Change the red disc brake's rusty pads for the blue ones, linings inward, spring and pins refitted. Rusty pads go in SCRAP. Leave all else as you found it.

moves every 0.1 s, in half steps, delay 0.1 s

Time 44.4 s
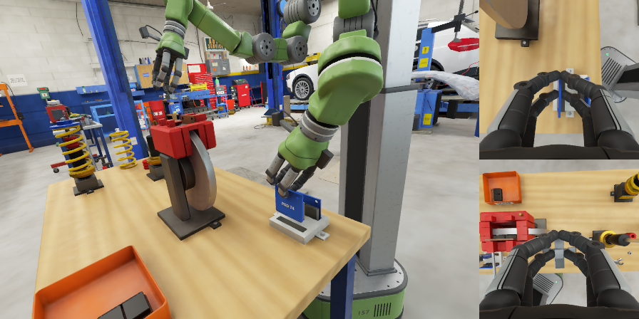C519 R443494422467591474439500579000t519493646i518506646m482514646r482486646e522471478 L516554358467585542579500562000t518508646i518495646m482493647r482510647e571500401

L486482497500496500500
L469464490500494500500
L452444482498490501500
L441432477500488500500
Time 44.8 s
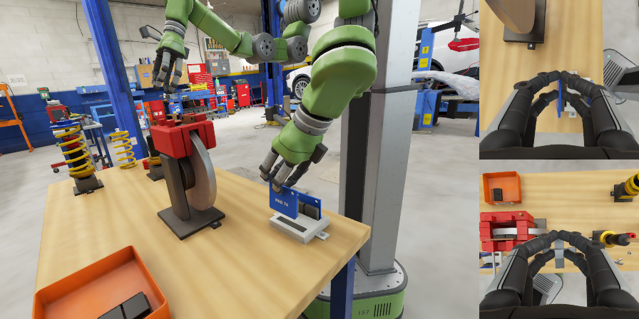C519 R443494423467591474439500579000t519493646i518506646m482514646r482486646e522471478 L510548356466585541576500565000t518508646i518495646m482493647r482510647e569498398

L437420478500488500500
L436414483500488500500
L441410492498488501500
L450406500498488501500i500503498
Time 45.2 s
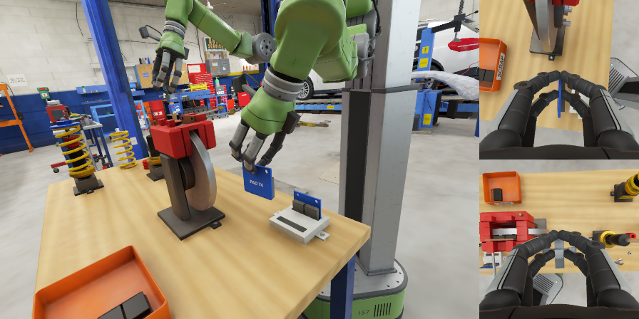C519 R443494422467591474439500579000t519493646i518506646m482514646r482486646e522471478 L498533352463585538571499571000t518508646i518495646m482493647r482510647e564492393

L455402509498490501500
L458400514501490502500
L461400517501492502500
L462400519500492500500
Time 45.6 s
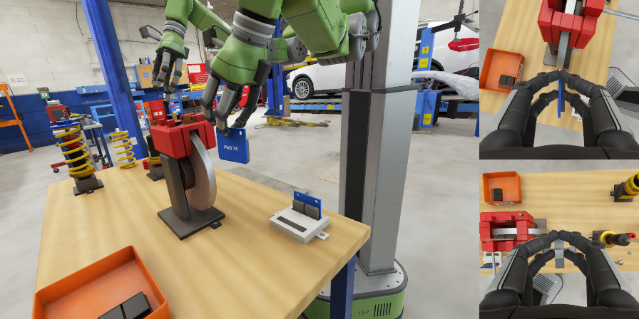C519 R443494423467591474439500579000t519493646i518506646m482514646r482486646e522471478 L487511354460585534565500576000t518507646i518494646m482493647r482510647e559480390

L457406526500494500500
L450412536
L442434554500504500500
L437456567500510500500
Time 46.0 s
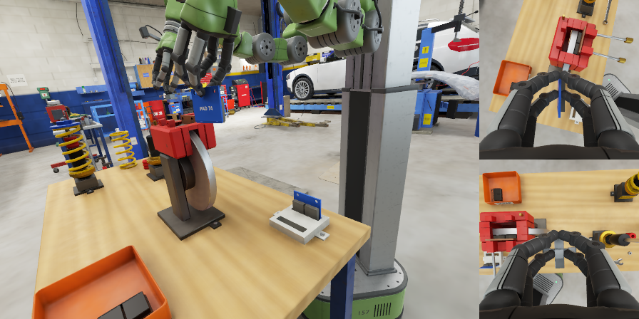C519 R443494422467591474439500579000t519493646i518506646m482514646r482486646e522471478 L476494361460585534564500577000t518507646i518494646m482493647r482510647e553471390

L434480578501516502500
L435492583501520502500
L440500582499520503500
L443502577499518503500
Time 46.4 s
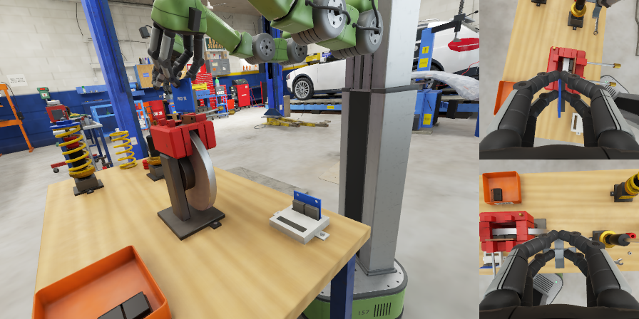C519 R443494423467591474439500579000t519493646i518506646m482514646r482486646e522471478 L464491375464585538572500570000t518507646i518494646m482493647r482510647e546469391

L457502561500514500500
L470500542500510500500
L487498521
hold
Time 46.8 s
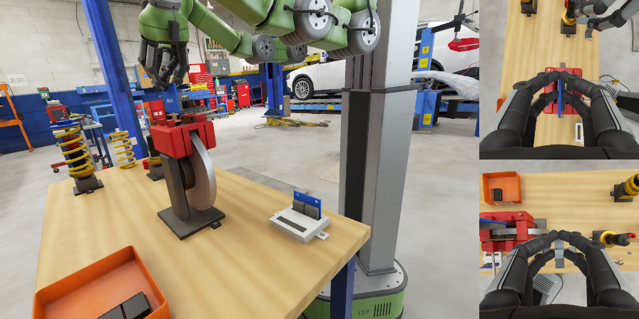C519 R443494423467591474439500579000t519493646i518506646m482514646r482486646e522471478 L455492386467585541578500563000t518507646i518494646m482493647r482510647e539469394

L504496502
hold
hold
L501512502i500504499
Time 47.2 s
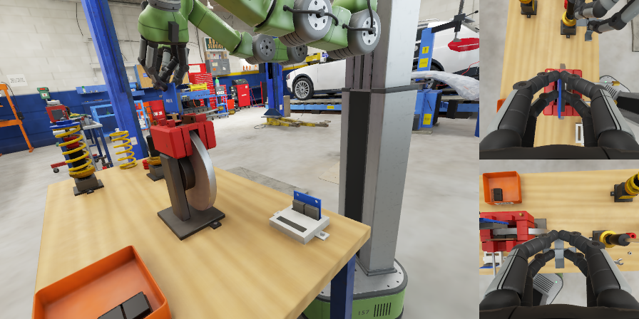C519 R443494422467591474439500579000t519493646i518506646m482514646r482486646e522471478 L455492386467585541578500563000t518507646i518494646m482493647r482510647e539469394

L500528500
L497530495
L492518491i500504498
L493514493
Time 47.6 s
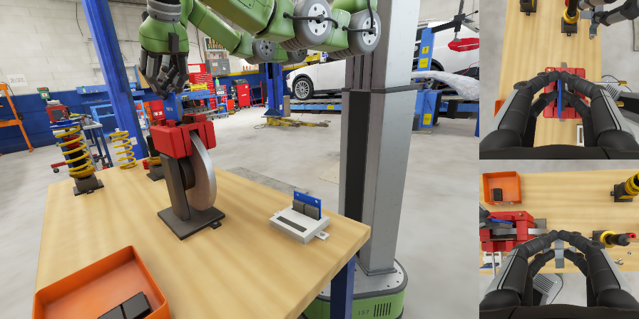C519 R443494423467591474439500579000t519493646i518506646m482514646r482486646e522471478 L454497386467585541578500563000t518507646i518494646m482493647r482510647e539472394

L496518498
L501528502
L502534503
L504538502
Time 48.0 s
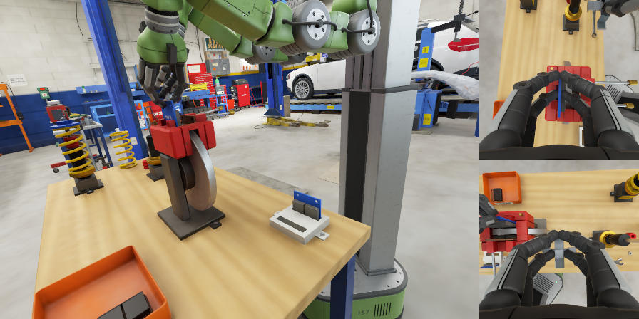C519 R443494422467591474439500579000t519493646i518506646m482514646r482486646e522471478 L453503385467585541578500563000t518507646i518494646m482493647r482510647e539474393

L501538502501500502500
L503532501
L504524502
L502512503t500500499i500501499m500503498r500497498
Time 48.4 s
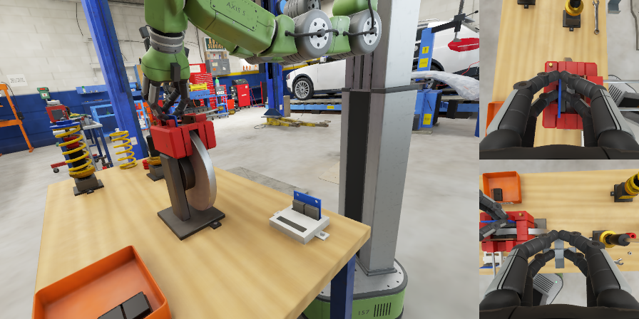C519 R443494422467591474439500579000t519493646i518506646m482514646r482486646e522471478 L453510384467584542578500563000t518507646i518494646m482493647r482510647e540478394

Lt500505500i500494500m500496499r500502499
Lt500509501i500489501m500491500r500506500
Lt500509501i500489501m500490500r500507500
hold
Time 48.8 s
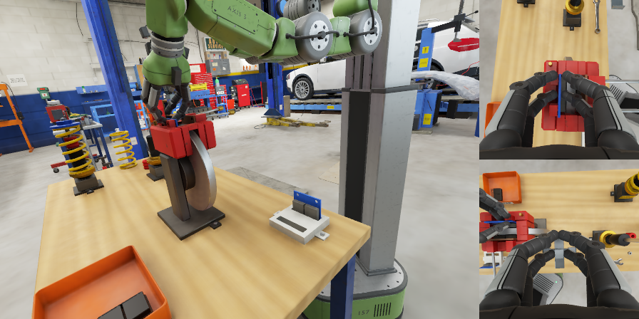C519 R443494423467591474439500579000t519493646i518506646m482514646r482486646e522471478 L453512385466584542578500563010t518514646i518488646m482488647r482513646e540479394

Lt500502500i500497500r500503500
hold
hold
L504484502
L504466502
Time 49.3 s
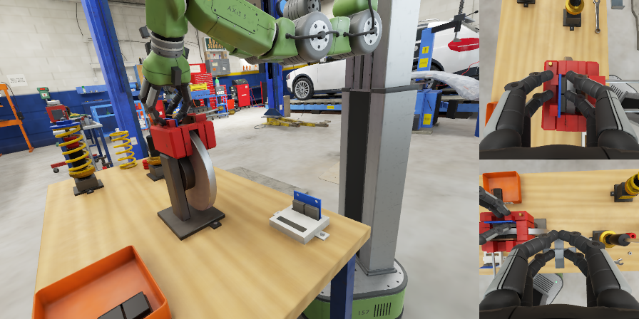C519 R443494422467591474439500579000t519493646i518506646m482514646r482486646e522471478 L453512385467584542578500563019t518517647i518483647m482483647r482517647e540479394

L506448506
L511440509
L526450521e512484511
Re497498499 L542468534e524510518
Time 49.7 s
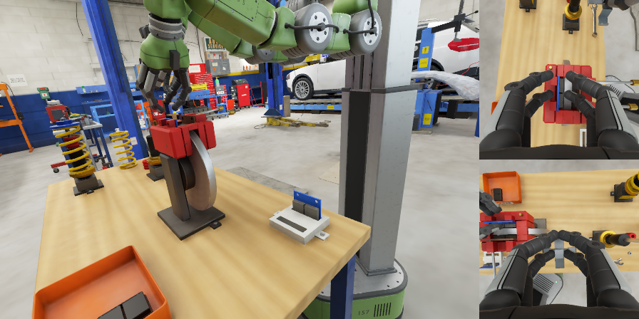C519 R443494422467591474439500579000t519493646i518506646m482514646r482486646e522471478 L455501385466584542578500563019t518517647i518483647m482483647r482517647e541474394

L545486537
L535494530500502500500
L521498517
hold
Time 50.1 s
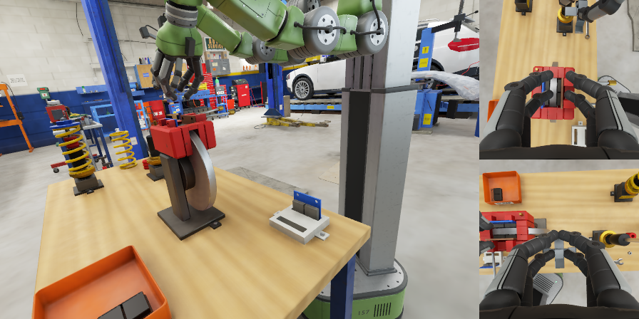C519 R443494423467591474439500579000t519493646i518506646m482514646r482486646e522471478 L462498391466584541578501563019t518517647i518483647m482483647r482517647e546476398

hold
hold
hold
hold
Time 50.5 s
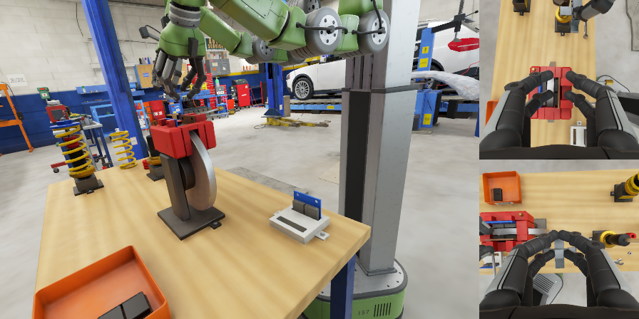C519 R443494422467591474439500579000t519493646i518506646m482514646r482486646e522471478 L462499392467584542578500562019t518517647i518483647m482483647r482517647e547477398

L502520503
L502542503499500498500
L502550503
L501544502
